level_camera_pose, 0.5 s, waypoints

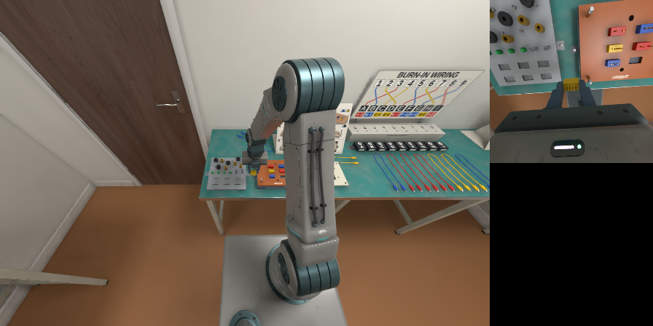R 43 648 478, -1 100 0, 100 1 1, 29. Base. Camera 1571, 0 78 63, 100 0 0
R511662369499600500600501501029 B500500500

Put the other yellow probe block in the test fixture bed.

R540662373499600500600501500020
